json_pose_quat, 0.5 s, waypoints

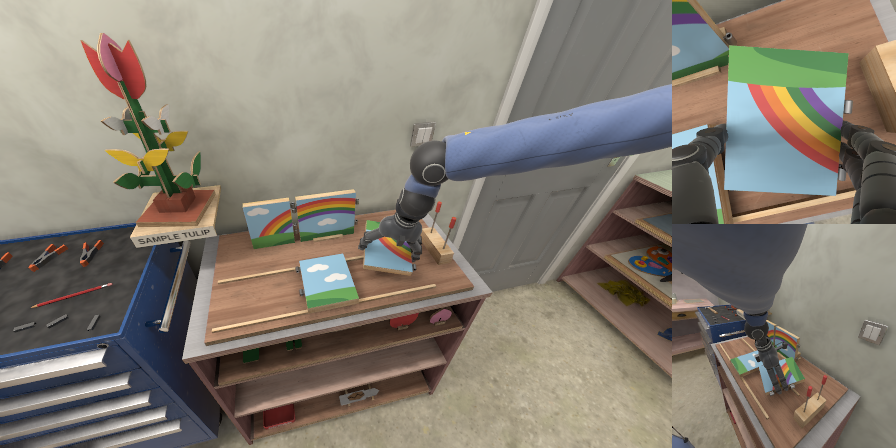R 723 -270 89, 36 3 -93, -24 -96 -13, 136, tips 0 -80 178, 15 78 179, -15 79 179. Base. Head -9 39. Camera 141 -20 688, 77 -12 -63, -15 -99 0
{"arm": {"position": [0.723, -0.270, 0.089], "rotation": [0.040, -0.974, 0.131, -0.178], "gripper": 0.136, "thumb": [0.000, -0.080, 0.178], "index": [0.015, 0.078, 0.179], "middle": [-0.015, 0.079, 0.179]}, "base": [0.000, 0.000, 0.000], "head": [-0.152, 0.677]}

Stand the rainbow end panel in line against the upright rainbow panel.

{"arm": {"position": [0.750, -0.284, 0.123], "rotation": [0.134, -0.880, 0.382, -0.247], "gripper": 0.122, "thumb": [0.000, -0.047, 0.181], "index": [0.015, 0.051, 0.182], "middle": [-0.015, 0.052, 0.182]}}
